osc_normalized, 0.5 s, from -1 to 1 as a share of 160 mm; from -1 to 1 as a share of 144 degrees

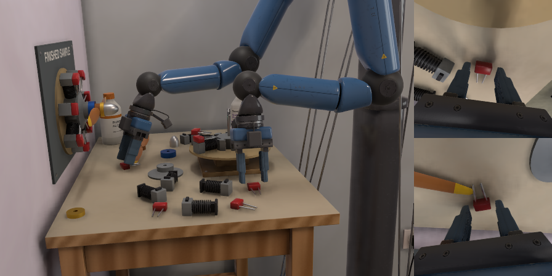R 635 -13 30, 36 18 -91, -43 90 0, 44. L 311 229 30, 0 21 -98, -100 -2 -1, 44. Base. Camera 526 1234 396, -10 -96 -25, -99 11 -4

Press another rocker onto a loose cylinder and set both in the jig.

[0.027, 0.018, -0.070, -0.001, 0.001, 0.000, 0.97, 0.000, 0.018, -0.075, -0.003, 0.000, -0.003, 1.00, 0.000, 0.000, 0.000]
